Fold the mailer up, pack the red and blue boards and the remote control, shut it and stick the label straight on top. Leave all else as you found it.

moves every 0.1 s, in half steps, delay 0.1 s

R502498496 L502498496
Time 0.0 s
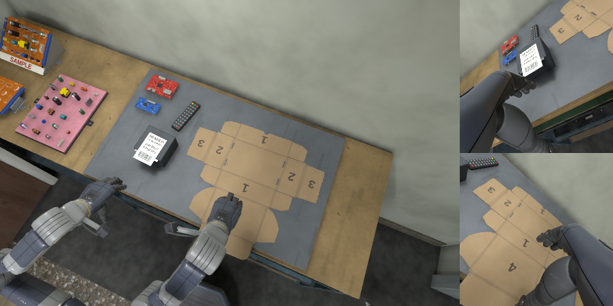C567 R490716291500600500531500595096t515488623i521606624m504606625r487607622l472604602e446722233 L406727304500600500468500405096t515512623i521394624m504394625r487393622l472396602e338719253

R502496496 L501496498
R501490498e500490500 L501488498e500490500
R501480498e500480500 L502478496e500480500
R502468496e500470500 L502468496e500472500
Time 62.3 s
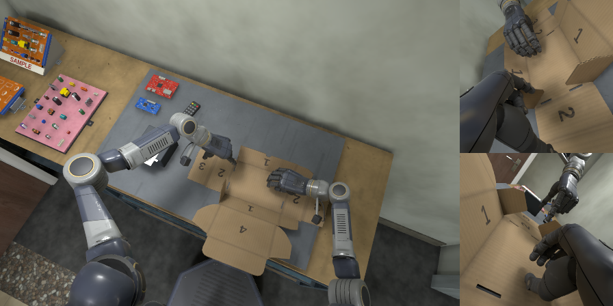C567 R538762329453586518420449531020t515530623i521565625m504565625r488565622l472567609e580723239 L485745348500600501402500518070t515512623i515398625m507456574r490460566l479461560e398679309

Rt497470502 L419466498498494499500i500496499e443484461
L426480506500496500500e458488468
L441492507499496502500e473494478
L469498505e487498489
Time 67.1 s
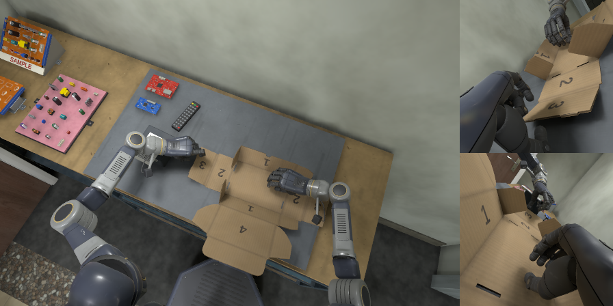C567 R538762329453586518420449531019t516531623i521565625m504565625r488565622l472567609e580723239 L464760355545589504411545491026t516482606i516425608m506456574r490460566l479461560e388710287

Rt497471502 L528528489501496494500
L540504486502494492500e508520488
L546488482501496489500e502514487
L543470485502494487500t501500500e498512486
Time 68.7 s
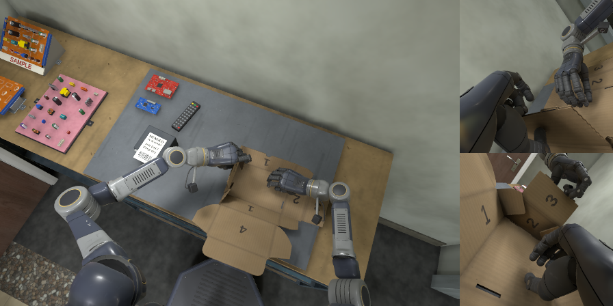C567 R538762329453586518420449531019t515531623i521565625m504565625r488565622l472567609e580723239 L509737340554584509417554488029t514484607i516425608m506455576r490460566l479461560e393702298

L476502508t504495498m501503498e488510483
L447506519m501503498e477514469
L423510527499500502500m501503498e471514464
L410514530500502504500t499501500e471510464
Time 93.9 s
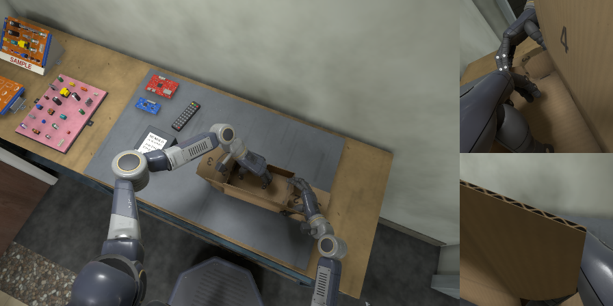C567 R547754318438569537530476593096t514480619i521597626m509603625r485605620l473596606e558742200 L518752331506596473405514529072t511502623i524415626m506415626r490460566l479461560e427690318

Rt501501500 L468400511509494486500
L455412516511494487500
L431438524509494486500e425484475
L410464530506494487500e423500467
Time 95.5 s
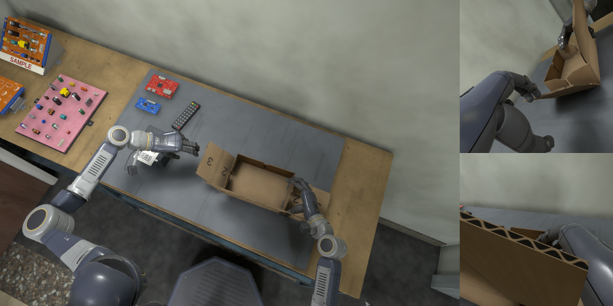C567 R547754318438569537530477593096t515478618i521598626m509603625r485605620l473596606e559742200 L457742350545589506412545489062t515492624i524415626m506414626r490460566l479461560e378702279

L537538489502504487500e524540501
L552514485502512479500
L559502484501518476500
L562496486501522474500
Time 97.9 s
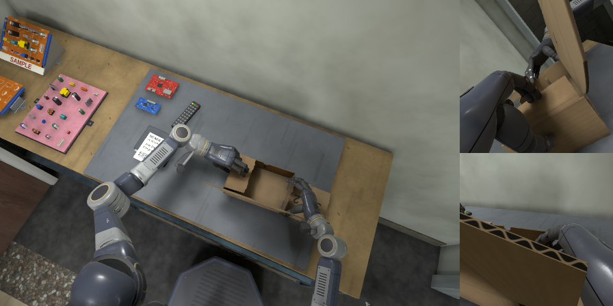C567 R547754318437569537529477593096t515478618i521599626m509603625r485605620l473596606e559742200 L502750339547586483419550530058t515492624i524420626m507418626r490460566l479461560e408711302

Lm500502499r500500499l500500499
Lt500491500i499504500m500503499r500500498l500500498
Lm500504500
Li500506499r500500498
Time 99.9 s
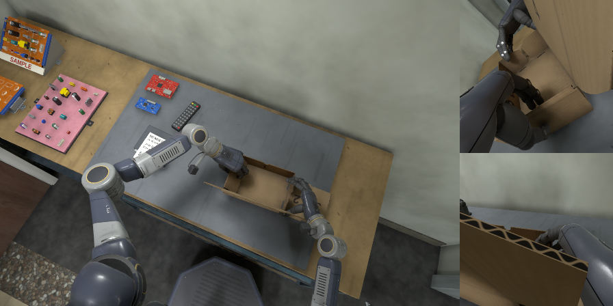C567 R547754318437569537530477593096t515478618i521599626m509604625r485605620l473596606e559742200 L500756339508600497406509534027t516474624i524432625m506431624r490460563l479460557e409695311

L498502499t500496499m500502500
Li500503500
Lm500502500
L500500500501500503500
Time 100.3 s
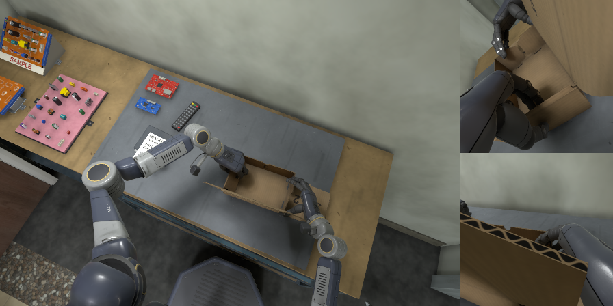C567 R547754318437569537530477593096t515478618i521599626m509604625r485605620l473596606e559742200 L500756339507600498406507534024t515472623i524434625m506433624r490460563l479460557e410695311

L501504498505500513500t500497500i500503499m500502500
L504508497507500521500i500503499
L504510497508500524500t500497500i500503500
L504510497508500524500t500496499i500503500m500502500
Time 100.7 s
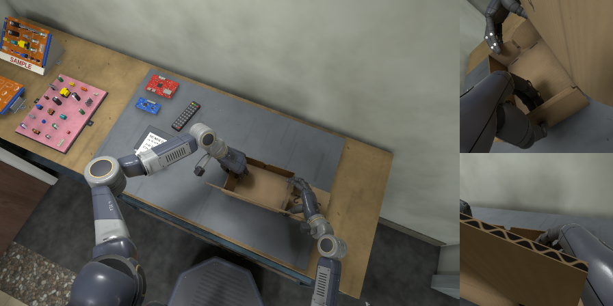C567 R547754318437569537530477593096t515478618i521599626m509604625r485605620l473596606e559742200 L500757339494600502406493534021t515471623i524436625m506435624r490460562l479460557e413690314

L501508498506500516500t500494499i499503500m500503500r500499500
Lt500492498i499504499m500503499
Lt501491498i499504499m500503499l500500499
Lt501490498i500505499m500504499r500500499
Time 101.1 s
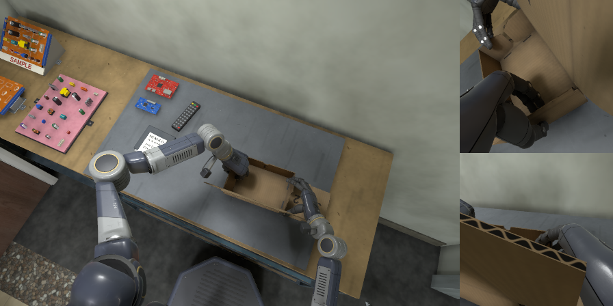C567 R547754318437569537530477593096t515478618i521599626m509604625r485605620l473596606e559742200 L500757339487599505407486533018t515470623i523437625m506436624r490459562l479460557e416687316

Lt501489498i500506499
Lt501488497i499507499m500505499
Lt501486496i499508498m500506498r499500499l500500499
Lt502485496i499509498m500507498
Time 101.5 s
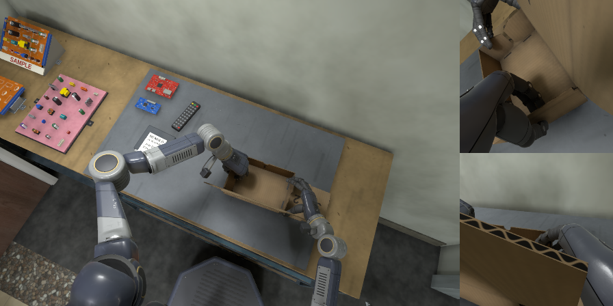C567 R547754318437569537530477593096t515478618i521599626m509604625r485605620l473596606e559742200 L500757339487599505407486533016t515469624i523438625m506438624r490459561l478460556e416687316

Lt502483495i499509497
Lt502482494i498510497m499508497r500499499
hold
L500504500499500497500t502480493i498511496m499509496r500499499l501500499
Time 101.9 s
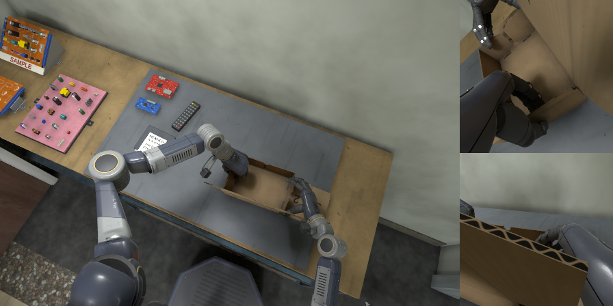C567 R547754318437569537530477593096t515478618i521599626m509604625r485605620l473596606e559742200 L499758339486599505407486533015t515469623i523439625m506438624r490459560l478460555e416687316

L497502501496500489500e489510495
L495502502493500479500t502478492i499512496m500509496r500500499
L493502501492500476500
L490502502491500478500t503476491i498512496m500509496r500500499l500499499
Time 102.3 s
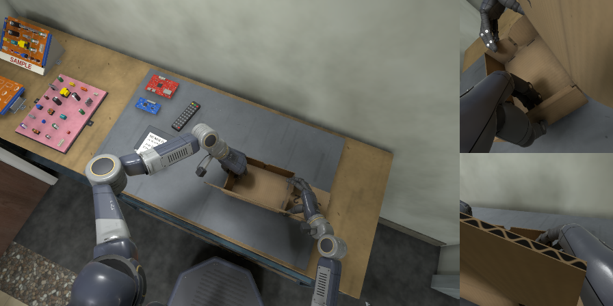C567 R547754318437569537530477593096t515478618i521599626m509604625r485605620l473596606e559742200 L499757340499600501406498534013t516468623i524440625m506440624r490458559l479460554e412692313

L493504501494500486500
Lt503475490i497513495m499510495
hold
Lt503473489i498515494m500511495r500501499l500500499
hold
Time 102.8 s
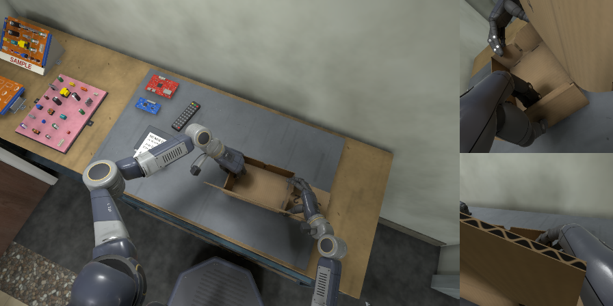C567 R547754318437569537530477593096t515478618i521599626m509604625r485605620l473596606e559742200 L499757340504600499406504535012t516467623i523440625m505440624r490457558l478459553e410694312

Lt503472488i498516494m500512494
Lt503471487
hold
R498500499500500500500 Lt504469486i497517493m499513494r500500499
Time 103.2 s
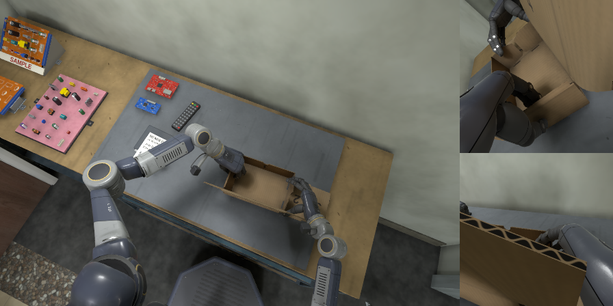C567 R547754318437569537530477593096t515478618i521599626m509604625r485605620l473596606e559742200 L499757340504600499406504535011t516467623i524440625m507440624r490457557l478459552e410694312

hold
Lt504468485i496518492m498514493l500499499
hold
R498500499500500500500
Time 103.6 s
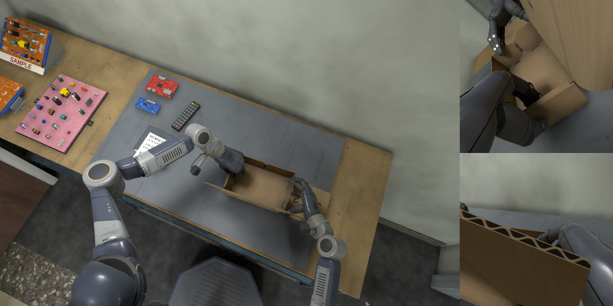C567 R547753319438569538530476592096t515478618i521599626m508603625r484604620l473596606e558742200 L499757340504600499406504535010t516466623i524440625m506441624r490456557l478458552e410694312

hold
hold
R499500497
hold
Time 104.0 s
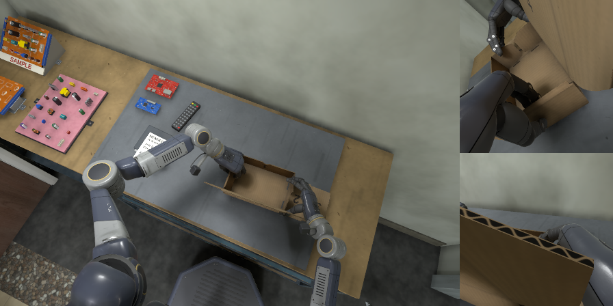C567 R547753319438569538530475592096t515478618i521599626m508603625r484603620l473596606e558742200 L499757340504600499406504535010t515466623i523440625m504441624r490456556l478458551e410694312

Ri500502500m498501500r503494501l500501500 L500508500499498502500
Rt500503501i500506498m498504499r502500501l500506498 L501514498503498508500
Rt500504502i500510496m498508498r502506499l500510495 L501522498503498512500
Ri500510496m498508497r502509498l501507496 L501528498503498512500
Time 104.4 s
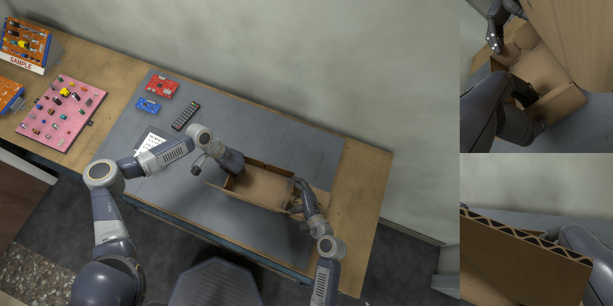C567 R547753318438569538530475592096t515479618i521602625m508605625r484604620l472600605e558742200 L499758340500600501406500534009t515465623i523441625m505441624r490456556l478458551e412693313

Rt500503502m497507497r502509498l500506496 L503534499504498515500
Rt501503501m497506497r503506498 L504540497504500515500
Ri500501499m496505498r504503499l499504497 L504540497501500512500
Rm496504498r505502499l498507495 L501538498t504469485i498511495r500500502
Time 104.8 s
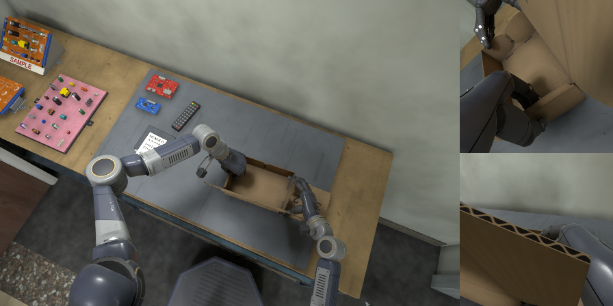C567 R547753318438569538530476592096t515481620i521611622m506612622r485614618l473604602e558742200 L499759340490599506407489534003t516465622i522447623m505447621r490457553l478458551e415689315

Rm496503499
Rm495503499r505500500 Lm501507496
Rr505499500
Rm495502500r505498501
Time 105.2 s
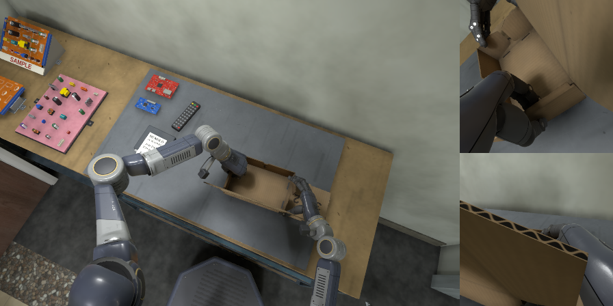C567 R547753318438569538530476592096t515482620i521611621m505613621r486616617l472608600e558742200 L499759340488599506407487534003t516465623i522447623m506447621r490457553l478458551e415689315

Rm495502500
Rr505497501 L499536497
Rm494502499r505497501 L499542497496500503500
Rr505496501 L499544497
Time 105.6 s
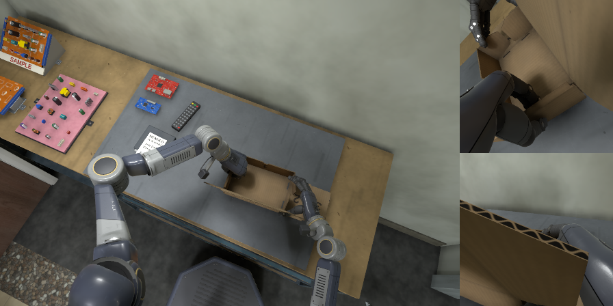C567 R547753318438569538530475592096t515482620i521611621m505613622r486615618l472608600e558742200 L499759340488599507407486534003t516466623i522447622m506447621r490457552l478458551e415689315

R502502505r506496501 L499544497
Rm494502500r506495501 L499542497495498502500
Rt500502501
Rm493501500r506494502
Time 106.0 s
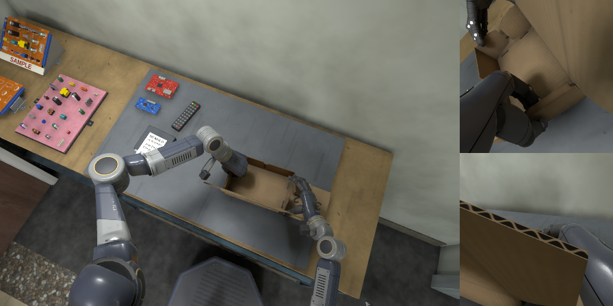C567 R547753318438569538530475592096t515481620i521611621m505613622r486615617l472608599e558742200 L499760340487599508407485533003t516466623i522448622m506448620r490457552l478458551e416689315

Rm493501499
Rr507494502
Rt501503501
Rr507493502
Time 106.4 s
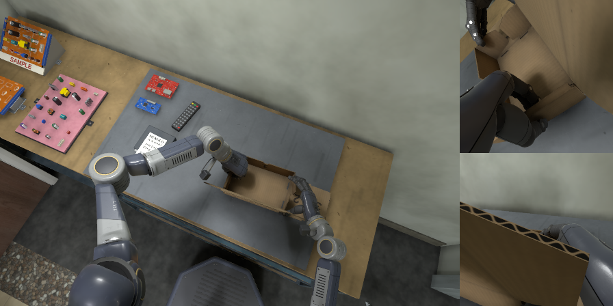C567 R547753318438569538530475592096t515481620i521611621m505612622r486614618l472609599e558742200 L499760340487599508407485533003t516466623i522448622m506448620r490457552l478458551e416689315

Rm493502499
Rr508493502
Rr508492502
hold
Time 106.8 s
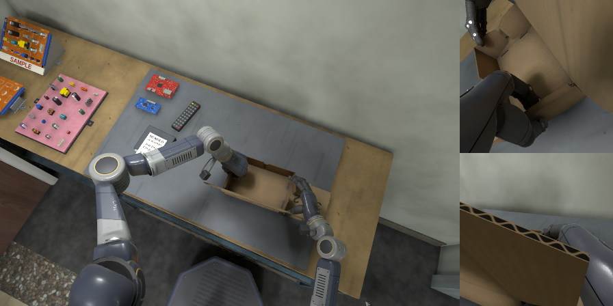C567 R547753318438569539530475592096t515481620i521611621m505612622r486614618l472609599e558742200 L499760340487599508407485533003t516467623i522448622m506448620r490457552l478458551e416689315

Rt501504501
Rm492502499
Rr508491502
Rr509491502
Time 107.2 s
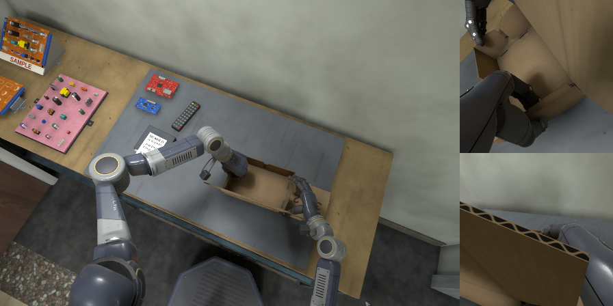C567 R547753318438569539530475592096t515482620i521611621m505612622r486614618l472609599e558742200 L499760340487599508407485533003t516467623i522448622m506448620r490457552l478458551e416689315

Rl500502498
Rr509490503
hold
Rt500503501m492502498r509489503
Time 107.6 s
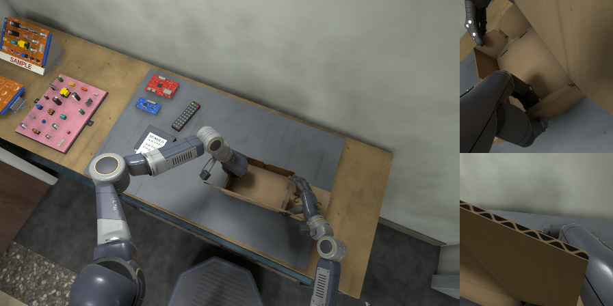C567 R547753318438569538530475592096t515482620i521611621m505612622r487614618l472608600e558742200 L499760340487599508407485533004t516467623i522448622m506448620r490457552l478458551e416689315

Lt504465483i499510496m499507497
R502508505496498503500m491502498 L496530498492498498500t504464481i499511495
R501514507494498504500m491503499r510488503 L496522498
R499512506494498504500t500502501 L496514498493498497500e497510496
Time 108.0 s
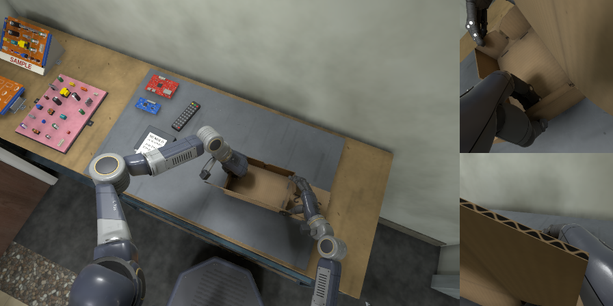C567 R547753318438568538530476592096t516482620i521611621m505611622r487614618l472608600e559742200 L499760340487599507407485533003t516466623i523448622m506448621r490457553l478458551e416689315

L498508499494498495500e495504497
Rm489503499r508487503 L498502499493498492500
L496496500490498488500
Rm488504499 L494494499487498480500m500508495
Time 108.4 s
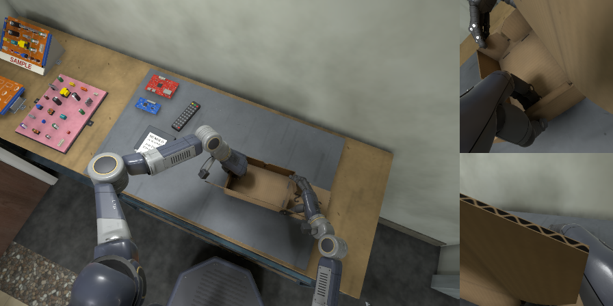C567 R548753319438568538530476592096t516481620i521611621m506611622r488614618l472608600e560742201 L499759340491599505407490534004t516466623i523447623m506447621r490456555l478458551e414689315

Rt498504501r508487504 L491492500487498472500
Rm487504499 L488492501487498467500t505463481
L489494504486496469500i497510495
Rr507485504 L492496503488496479500t504462480
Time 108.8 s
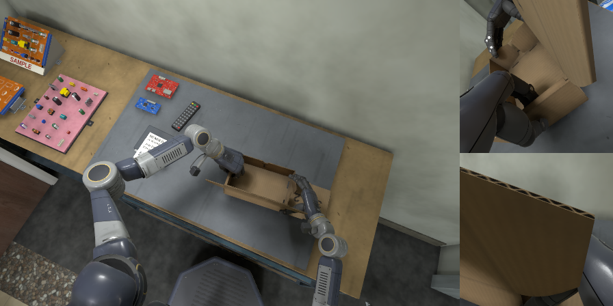C567 R547753319437569537529476593096t516483620i521611621m506614622r488615618l472608600e560742201 L499757340510599498407510535004t517468623i523448622m507449621r490455557l478458551e409698310

Rt497502500m486501498 Lm499506496
Rr507484504
Rm486500498r507483504
Rm486500499
